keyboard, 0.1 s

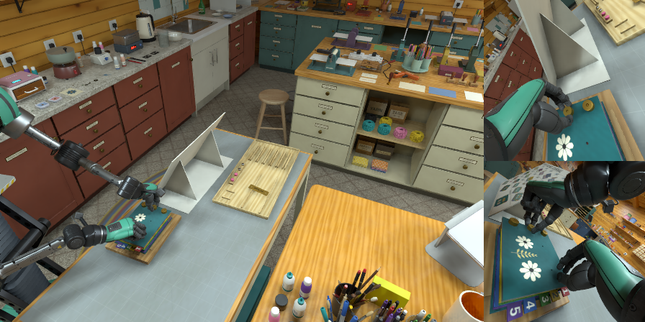R -358 895 712, 36 91 22, 75 -42 50, 3, tips 15 38 124, 23 56 126, 6 56 126, -10 40 66, -21 39 60. L -338 896 863, -1 100 2, -14 1 -99, 14, tips 15 -31 124, 24 -59 126, 7 -60 125, -10 -43 56, -22 -42 51. Base. Camera 977, 1 61 79, 100 -1 0

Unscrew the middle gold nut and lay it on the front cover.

R> z13 L> d1 w1 e8 thumb -1 1 0 middle 0 -1 -1
